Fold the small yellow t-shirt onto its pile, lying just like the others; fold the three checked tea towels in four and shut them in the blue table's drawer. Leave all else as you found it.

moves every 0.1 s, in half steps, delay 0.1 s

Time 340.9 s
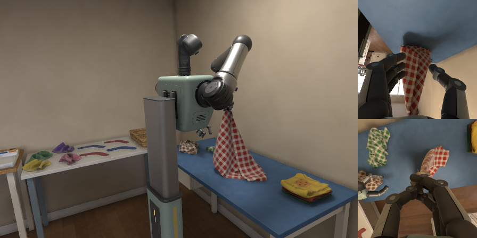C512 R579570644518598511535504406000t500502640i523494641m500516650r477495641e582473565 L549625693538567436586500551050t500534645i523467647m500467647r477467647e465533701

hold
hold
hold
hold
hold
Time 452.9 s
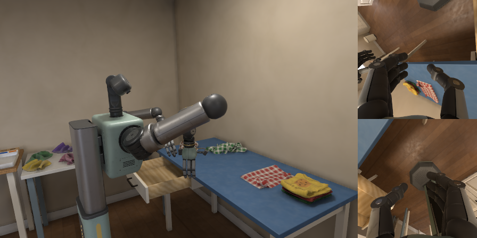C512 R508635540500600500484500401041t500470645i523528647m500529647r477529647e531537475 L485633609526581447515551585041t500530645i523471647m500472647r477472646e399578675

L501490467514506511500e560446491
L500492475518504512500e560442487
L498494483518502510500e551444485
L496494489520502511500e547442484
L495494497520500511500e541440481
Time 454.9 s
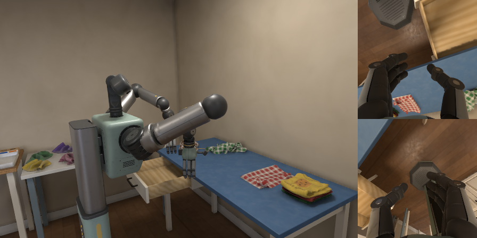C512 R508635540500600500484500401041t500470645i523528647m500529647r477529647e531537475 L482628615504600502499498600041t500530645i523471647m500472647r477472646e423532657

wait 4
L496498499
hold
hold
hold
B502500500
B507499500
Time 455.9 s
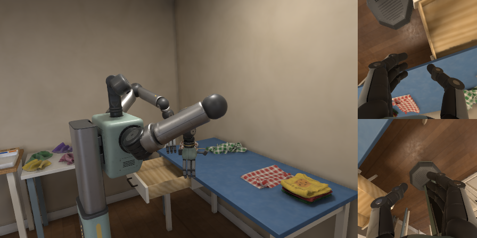C512 R508635540500600500484500401041t500470645i523528647m500529647r477529647e531538475 L482628615504600502499498600041t500530645i523471647m500472647r477472646e424532657

B514497500
B521496500
B528494500
B534493500
B539492500
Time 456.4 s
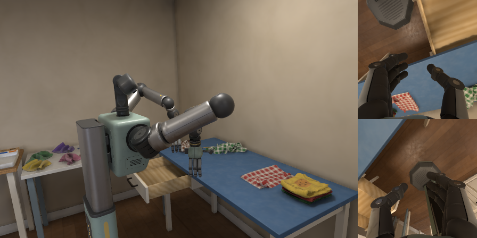C512 R520635545500600500484500401041t500470645i523528647m500529647r477529647e543538479 L494628620504600502499498600041t500530645i523471647m500472647r477472646e436532661

B544492500
B548491500
B552490500
B555489500
B557489500
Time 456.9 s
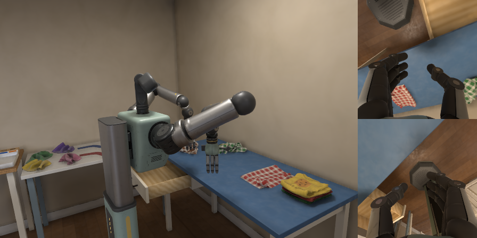C512 R545635554500600500484500401041t500470645i523528647m500529647r477529647e568538489 L519628630504600502499498600041t500530645i523471647m500472647r477472646e461532671

B558489500
B557489500
B557489500
B554489500
B552490500
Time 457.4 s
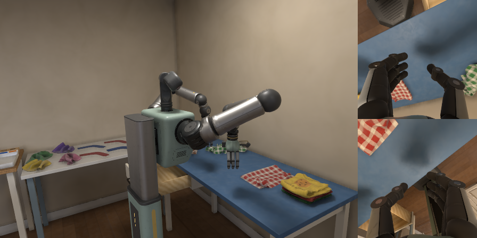C512 R575635565500600500484500401041t500470645i523528647m500529647r477529647e597537500 L549628641504600502499498600041t500530645i523471647m500472647r477472646e490532682

B549491500
B544492500
B538492500
B533493500
B527495500
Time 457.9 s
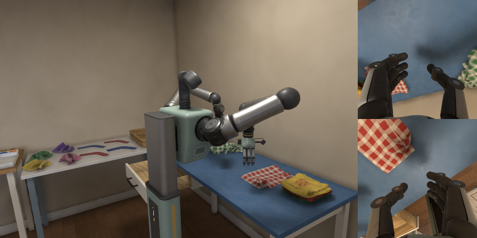C512 R598635574500600500484500401041t500470645i523528647m500529647r477529647e619537508 L572628649504600502499498600041t500530645i523471647m500472647r477472646e512532690

B520496500
B513497500
B506499500
hold
hold
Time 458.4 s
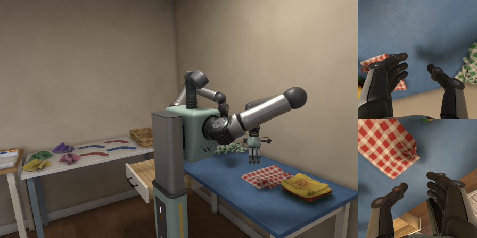C512 R602635575500600500484500401041t500470645i523528647m500529647r477529647e625537510 L577628651504600502499498600041t500530645i523471647m500472647r477472646e517532692

hold
hold
hold
hold
hold
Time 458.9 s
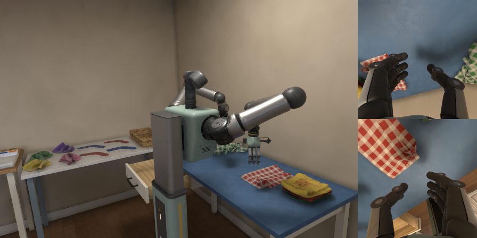C512 R602635576500600500484500401041t500470645i523528647m500529647r477529647e625538510 L576628651504600502499498600041t500530645i523471647m500472647r477472646e517532692

hold
R507498506500498500500t500498500i500502500m500502500r500501500 L499498496t500502500i500499500m500498500r500498500
R522500513500496498500t500499500m500501500 L504500491498498500500t500501500
R543502527500494498500m500501500 L512504484498494500500t500501500
R562502541500490498500 L518508477498492500500m500499500
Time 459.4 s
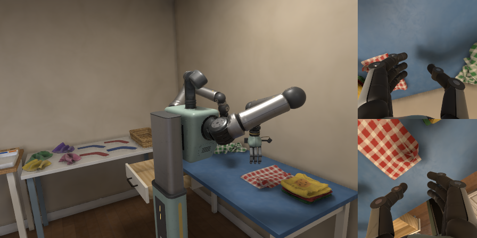C512 R607635579501600500487500401043t500469645i523530647m500530647r477530647e626538512 L578628649504600502497499600044t500531645i523470647m500470647r477470646e519532692

R574502550501486496500 L523512471496490501500m500501500
R579504558501486496500i500499500m500499500r500499500e504498544 L524518467494488501500i500501500m500501500
R576506561503486495500 L525522465494488499500r500501500
R572508560503484495500t500501500 L525524463496488499500t500499500m500501500
R566510559501484494500 L526526461496488501500
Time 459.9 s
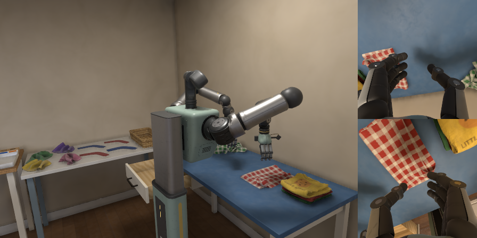C512 R628637595503600502500502400042t500469645i523529647m500529647r477529647e627539524 L585633640504600498486503599043t500531645i523471647m500471647r477470646e529536688

R562512558501484494500 L526530459494488499500m500501500r500501500
R555514556503484495500 L526534459494488499500r500501500e541522481
R550514557503484495500t500501500i500499500m500499500 L526536459494488499500t500499500i500501500m500501500
R545516552501484496500 L526536459496490499500t500497500i500502500m500502500r500501500
R540520550499484498500 L525538456496490499500t500499500i500501500m500501500
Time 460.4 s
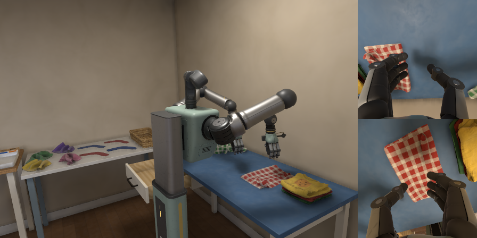C512 R643642610506600503516502401041t500470645i523529647m500528647r477529647e627543539 L593643629504600494476507597040t500530645i523472647m500472647r477471646e541542683

R535530553494482499500 L527544455497488497500
R530542554490482500500 L527548455497486497500
R524556557487480501500 L527556455497486495500
R519568558485480501500 L527560455499488496500e546544463
R512572552487482501500e462578608 L525560455499488496500e542542463
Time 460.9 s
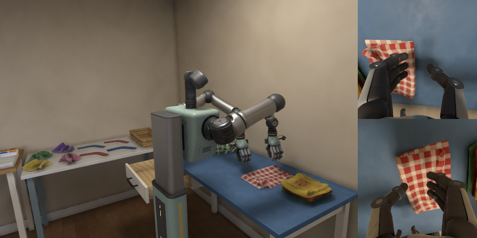C512 R651655625505600494533493406040t500470645i523528647m500528647r477529647e622554565 L601657617507599492465510593039t500529645i523472647m500472647r477472646e553553675

R506562543490486500500e461578589 L522550460499490496500e534538469
R503546530494490501500e466562566 L513536470499494498500
R500526518496492499500e473546545 L507522481499496498500
R498510508 L502510492
hold
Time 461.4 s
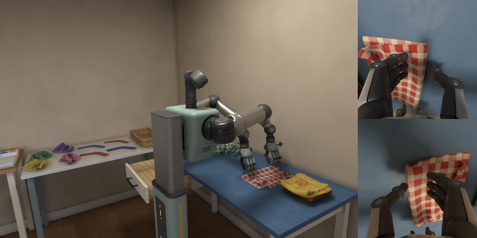C512 R653666633505599488541487410040t500470645i523528647m500528647r477529647e614567579 L605667610510599491459512591039t500529645i523472647m500472647r477472646e559560669

hold
L499498498
hold
hold
R497498495
hold
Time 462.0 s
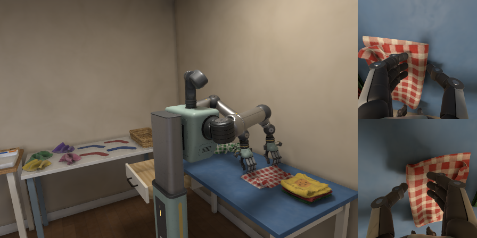C512 R653666633505599489541487410040t500470645i523528647m500528647r477529647e615567579 L605666610510599491459512591039t500529645i523472647m500472647r477472646e559560669

hold
R497498497
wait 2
R497502497 L498502500
R496508499 L498508500
R496520499 L498520500
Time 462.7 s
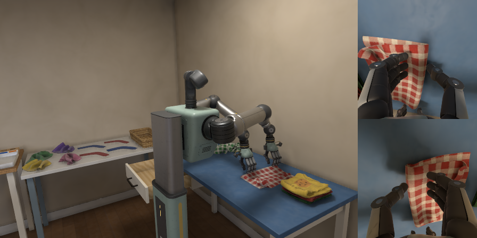C512 R653667632505599489541488410040t500470645i523528647m500528647r477529647e615567579 L605667610510599491459512591039t500529645i523472647m500472647r477472646e559561669

R496528501 L498528500
R496532501e493538513 L496532501
R496530501e495540513 L496530501
R496520499 L498522500
R496512499 L498514500
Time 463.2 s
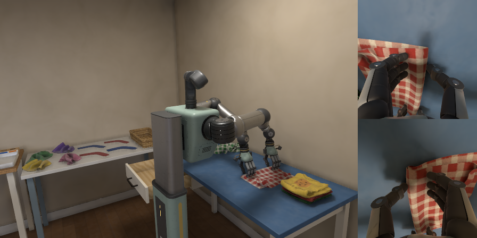C512 R652675633505599489541488410040t500470645i523528647m500528647r477529647e614574581 L605675611510599491460512591039t500529645i523472647m500472647r477472646e560566669

hold
R497502497
hold
Lt500501501
Rt500502500i500497500m500498500r500497500 Lt500499501i500502500m500502500r500502500
Rt500503499i500497499r500497499 L499502498t500499500m500501500r500501500
R497502493t500508498i500495499m500496499r500495499 L499502496500500500500t500494499i500504499m500504500r500503500
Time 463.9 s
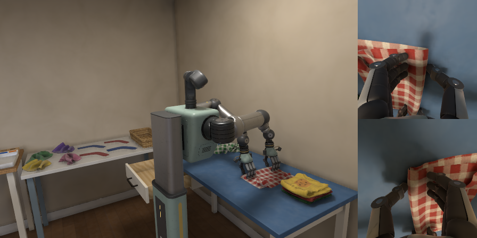C512 R652676634505599489541488410039t500471645i523528647m500527647r477528647e613575581 L604675611510599492459512591038t500528645i523473647m500473647r477472646e560566669

Rt500516496i500492498m500492498r500492498 Lt500487496i500508498m500507498r500507498
R499500494t500521493i500488497m500489497r500489497 L499502494t500485496i500508498m500508498r500508498
R499498494t500521492i500488497m500488497r500488497 Lt500481493i500511497m500511497r500511497
Rt500516494i500489498m500489498r500489498 L499498496t500482493i500511497m500511497r500511497
R497498495t500509498m500492499 Lt500486495i500510498m500509498r500509498
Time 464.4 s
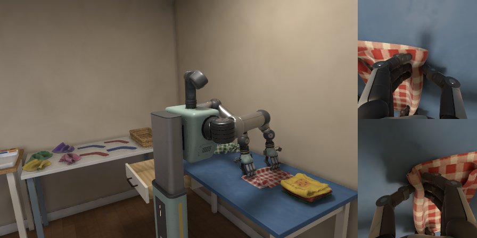C512 R652676633505599489541487410007t500492639i523516644m500516644r477516644e614575580 L605676610510599492459512591012t500512640i523483644m500483644r477482644e561567668

Rt500504500i500494499 L499498498t500490497i500508499m500508499r500507499
R499498496t500503500i500495499m500494499 L499498498t500493498r500505500
Rt500503500m500493499 L499500496t500492497i500506499m500509498r500505499
R499498494i500496500r500496500 L499500496t500491497r500506499
Rt500507498i500495499m500492498r500494499 L499500496t500490496i500506499m500510498
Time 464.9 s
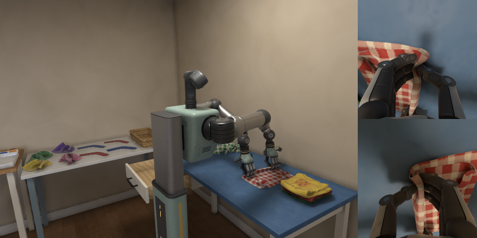C512 R652676632505599489541487410004t500492640i523512644m500514645r477513644e615574580 L605676609510599492459512591004t500508640i523490644m500486645r477488644e561567668

R499500494t500511495i500492498m500490497r500492498 L499500496t500488495i500506498m500511497r500507498
Rt500513494i500492497m500489496r500491497 Lt500487494i500506498
R501500496t500513494i500492498m500488496r500491497 L499502496i500506498m500512496r500507498
R501500496t500514494 L499502496t500487494r500508498
R499500494i500492497
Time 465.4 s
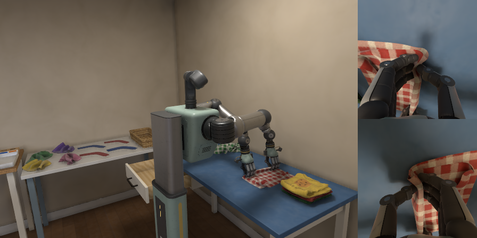C512 R653676632505599489541488410004t500493641i523510645m500514646r477511645e615574579 L606676609510599492459512591003t500507640i523494643m500486646r477489645e561567667

Rt500514493i500492497m500487495r500490496 L497502495t500487494i500505499m500513496r500508497
Ri500492497 Lt500486493
R501502496 Lr500508497
Li500505499m500514495r500509497
hold
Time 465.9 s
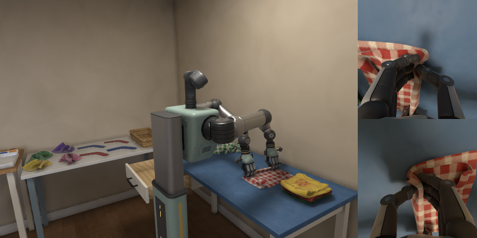C512 R653676631505599489541488410003t500493641i523509645m500515646r477511645e615574579 L606676608510599492459512591002t500505640i523496644m500486647r477491645e561567667

Lt500487493i500505498
R501498496 L499498498
R501490494 L499490496t500486493
R502476492501500502500 L501476494501500502500m500514495
R503458488t500514493m500486495 L504458491501498502500r500507497
R506440485501498502500 L505442487501498502500i500505498e501462486
R506428485503498505500 L503432486501498502500m500515494r500507497e499454485
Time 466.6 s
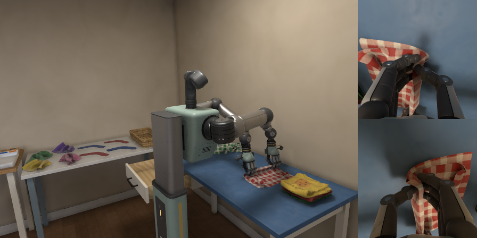C512 R654669630504599489542488410003t500494641i523508645m500515647r477510645e618568575 L607669607508599492459511590000t500503640i523497643m500486647r477494645e562561665

R503422486i500492497 L503424488501498502500t500488494
R500420490503500505500 L499422494503500503500m500516494
R497420495503502503500 L497420497503502503500
R495418497503504503500 L494418499503504503500
R493416494503504503500 L489416502503504503500t500488493i500505498r500508496
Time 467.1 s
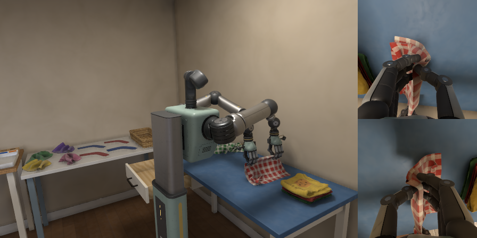C512 R655647627501600493541493409003t500494641i523507645m500515647r477510645e619554569 L607647605506600495459507591000t500502640i523498643m500486647r477494645e559548663

R491416494503504503500t500514493r500490496e488450489 L487418501504504501500e481446493
R489422493504506501500e486450491 L485424503504504501500e479448491
R487428493504508501500e486454491 L485432505504506501500
R485436492504514501500m500485494e488460489 L479440511503514503500t500487493
R481442493504524501500e489464487 L469444526504524501500e465448510
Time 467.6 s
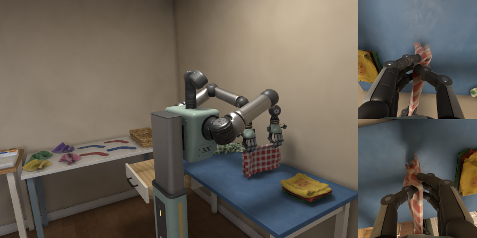C512 R653629626500600496537497407003t500494641i523507645m500515647r477510645e617541563 L604629606504600497463504593000t500503640i523498643m500486647r477494645e553535662

R473448492504532501500e492466484 L460448540504530501500e448442519
R467452490502534500500e490466479 L451452552504534501500m500517493e441452531
R464458487502534500500e493468476 L450460556502534500500e443468540
R464468485503534503500e498474473 L454470557502534500500e447478541
R467478484503534503500e503484472 L463480551501532502500e455486533
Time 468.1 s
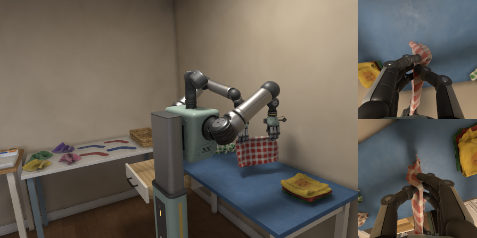C512 R645616623498600499509499400003t500494641i523507645m500515647r477510645e616531555 L593616619504600499492501600000t500502640i523498643m500486647r477494645e538524671

R469486482502536500500e502486474 L471486545501532502500
R470490481500536500500e501486478 L476490540502534500500
R468490480500534500500e504492476 L478492540502534500500
R466492480500534500500e505496477 L481492539500532500500
R466494480500536500500e500490475 L481494537500534500500
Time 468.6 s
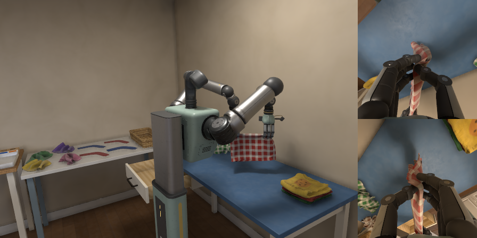C512 R637613619498600501478500403003t500494641i523507645m500515647r477509645e617527546 L587613631502600499523500597000t500502640i523498643m500486647r477494645e527521678

R466494478500536502500e499488477 L483494537500534500500
R464496477500534502500e504496476 L485496538500534500500
R464498479500534500500e505498477 L487496538500534498500
R463498481500534500500e499492479 L487498538502532499500
R461498483500536500500e496490483 L487498538502532500500
